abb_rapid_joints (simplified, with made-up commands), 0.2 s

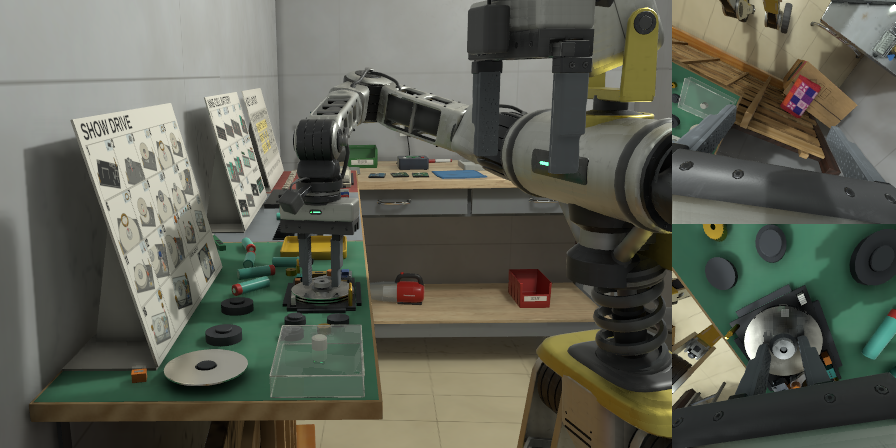R joints 117 55 -117 122 -79 79 1, 368 -216 1045, 0 0 -100, 87 -49 0, 34. L joints 155 54 -114 110 -46 106 -126, 310 240 1284, 0 0 -100, 0 100 0, 110. Torso joints 477. Base. Camera 608 734 1348, -26 -94 -22, -96 27 -2
T_ROB_R: MoveAbsJ [117.2,55.3,-117.0,121.9,-79.0,78.7,1.1], v10, fine, tool0;
T_ROB_R: g_MoveTo 34.3;
T_ROB_L: MoveAbsJ [154.7,54.0,-114.4,109.8,-46.0,106.3,-125.8], v10, fine, tool0;
T_ROB_L: g_MoveTo 110.0;
Set_torso [476.9];
Set_base [0.0,0.0,0.0];

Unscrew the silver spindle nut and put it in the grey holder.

T_ROB_R: MoveAbsJ [118.0,55.2,-118.0,122.0,-78.8,78.0,30.0], v20, fine, tool0;
T_ROB_L: MoveAbsJ [154.7,54.0,-114.4,109.9,-46.1,106.2,-125.8], v10, fine, tool0;
Set_base [0.0,0.1,0.0];
